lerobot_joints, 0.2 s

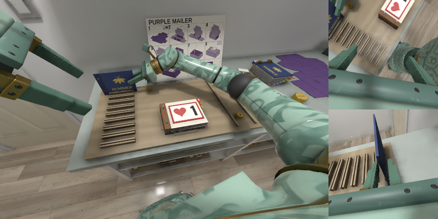R joints 84 31 -68 75 -74 57 -74, 658 -36 89, 18 89 -41, 98 -20 0, 20. L joints 139 44 -89 119 149 -84 23, 415 68 266, 8 -46 -88, -99 -17 0, 110. Torso joints 196. Base. Head -21 51. Camera 203 -27 402, 58 -22 -78, -36 -93 0
{"right_j1.pos": 83.6, "right_j2.pos": 31.3, "right_j3.pos": -67.7, "right_j4.pos": 74.6, "right_j5.pos": -74.5, "right_j6.pos": 56.7, "right_j7.pos": -73.7, "right_grip.pos": 19, "left_j1.pos": 139.0, "left_j2.pos": 43.5, "left_j3.pos": -88.8, "left_j4.pos": 119.1, "left_j5.pos": 148.7, "left_j6.pos": -84.2, "left_j7.pos": 22.6, "left_grip.pos": 100, "t1.pos": 196.3, "forward.pos": 0.0, "left.pos": 0.0, "turn_left.pos": 0.0, "pan.pos": -21.0, "tilt.pos": 51.2}

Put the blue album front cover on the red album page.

{"right_j1.pos": 83.6, "right_j2.pos": 31.2, "right_j3.pos": -67.7, "right_j4.pos": 74.3, "right_j5.pos": -74.4, "right_j6.pos": 56.9, "right_j7.pos": -74.0, "right_grip.pos": 0, "left_j1.pos": 138.9, "left_j2.pos": 43.5, "left_j3.pos": -88.8, "left_j4.pos": 119.1, "left_j5.pos": 148.7, "left_j6.pos": -84.3, "left_j7.pos": 22.6, "left_grip.pos": 100, "t1.pos": 196.3, "forward.pos": 0.0, "left.pos": 0.0, "turn_left.pos": 0.0, "pan.pos": -20.9, "tilt.pos": 51.2}
